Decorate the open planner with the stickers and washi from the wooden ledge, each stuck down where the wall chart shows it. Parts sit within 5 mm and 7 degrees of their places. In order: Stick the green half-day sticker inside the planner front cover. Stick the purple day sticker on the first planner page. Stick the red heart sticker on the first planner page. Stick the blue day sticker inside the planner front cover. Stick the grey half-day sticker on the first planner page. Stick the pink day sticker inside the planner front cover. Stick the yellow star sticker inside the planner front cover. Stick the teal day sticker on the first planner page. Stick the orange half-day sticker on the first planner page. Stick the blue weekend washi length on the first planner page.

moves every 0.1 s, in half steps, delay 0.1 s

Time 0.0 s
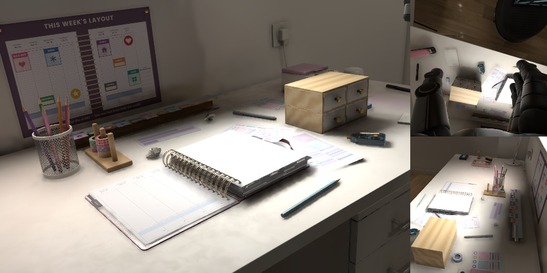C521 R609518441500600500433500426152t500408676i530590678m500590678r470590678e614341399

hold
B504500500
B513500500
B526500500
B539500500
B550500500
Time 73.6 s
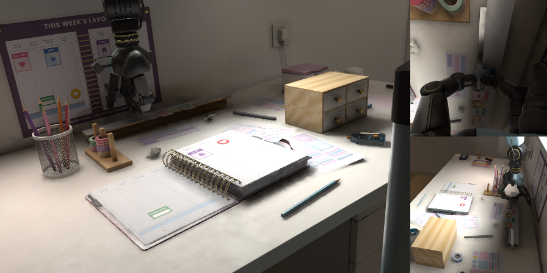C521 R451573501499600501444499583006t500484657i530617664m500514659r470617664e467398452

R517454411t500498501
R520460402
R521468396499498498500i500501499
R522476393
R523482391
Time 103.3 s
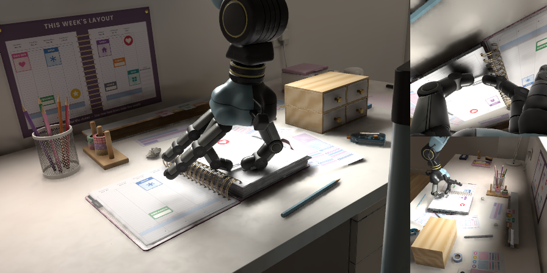C521 R508582419485598510402486485014t500480658i530625657m500517660r470625657e481416462

Rt500501501
hold
hold
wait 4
R503502501
Rt500500501
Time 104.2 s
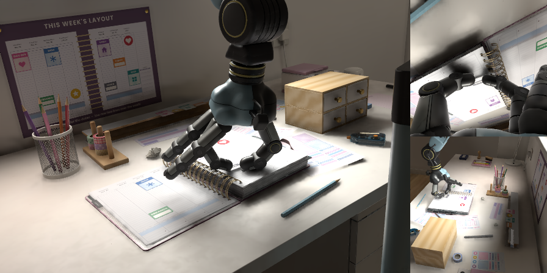C521 R508582419485598510402486485013t500481658i530625657m500517660r470625657e481416462

R503502501t500499500
Rt500499500
hold
hold
Rt500498501
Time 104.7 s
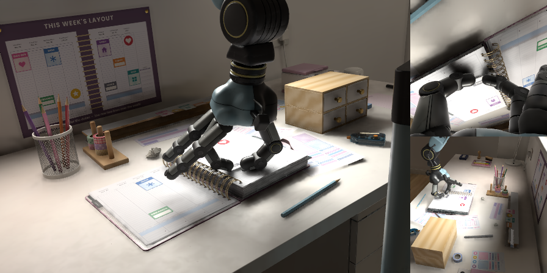C521 R508582419484598510402486485012t500482657i530625657m500517660r470625657e481417462

hold
hold
Rt500498501
R500500500
R500498500t500498501
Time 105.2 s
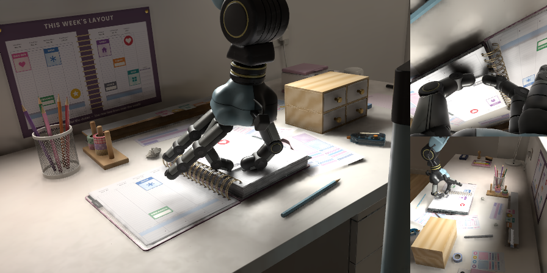C521 R508582419484598510402486485012t500481658i530625657m500517660r470625657e481417462

Rt500498501
R500498500
Rt500501500
hold
hold
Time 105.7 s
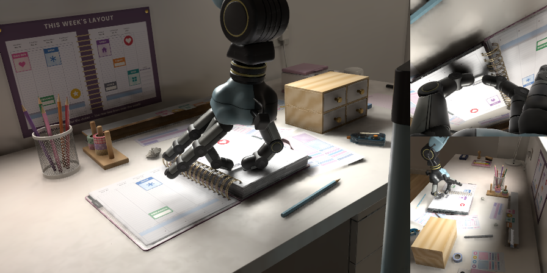C521 R508582419484598510402486485014t500480658i530625657m500517660r470625657e481416462

hold
hold
Rt500504500m500496500
R501500502t500502499i500499501m500497499r500498501
Rt500502499i500496503r500496504
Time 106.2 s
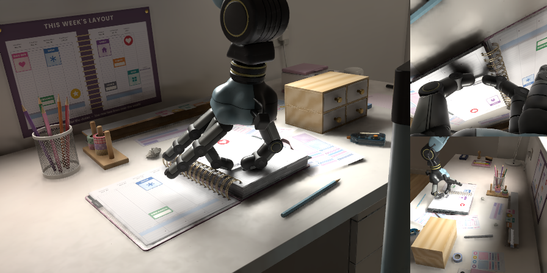C521 R508582419484598510402486485010t500482658i530625657m500516660r470625657e481416462

Rt500502500i500499500m500498500r500500499
Rt500501499m500498499r500501500
Ri500497503m500497499r500496503
Rt500499500i500502499m500500501r500502499
R503500501t500501500i500499502m500498500r500499501
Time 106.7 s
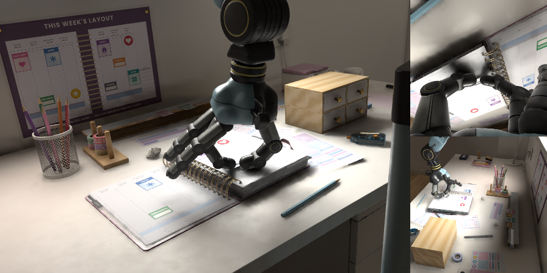C521 R508582420484598510402486485005t500484657i530623659m500512659r470622659e482416462

R504500500t500500501i500502498m500501501r500503497
R504500500t500501500i500501499m500498499r500500499
R503500501498504497500t500501500i500497502r500499500
R498502501494510490500i500494505r500499500
R497502502490516485500i500494505
